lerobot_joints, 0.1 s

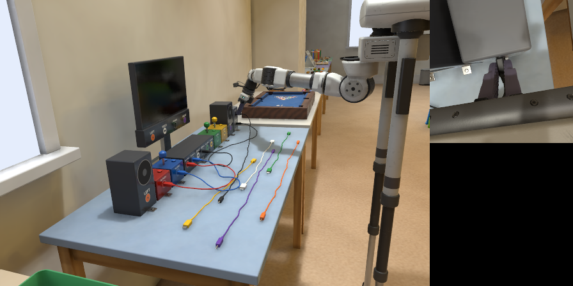R joints 15 95 101 56 -76 -76 -74, 830 -451 107, 43 0 -90, 0 -100 0, 11. Torso joints 591. Base. Camera 301 1341 500, 34 -89 -29, -94 -34 -6
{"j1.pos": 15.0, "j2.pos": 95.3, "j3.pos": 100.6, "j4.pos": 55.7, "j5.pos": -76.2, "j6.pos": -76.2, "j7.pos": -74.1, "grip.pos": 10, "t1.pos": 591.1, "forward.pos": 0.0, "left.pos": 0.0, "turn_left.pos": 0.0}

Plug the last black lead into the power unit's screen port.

{"j1.pos": 15.0, "j2.pos": 95.4, "j3.pos": 100.6, "j4.pos": 55.8, "j5.pos": -76.2, "j6.pos": -76.3, "j7.pos": -74.2, "grip.pos": 21, "t1.pos": 591.2, "forward.pos": 0.0, "left.pos": 0.0, "turn_left.pos": 0.0}
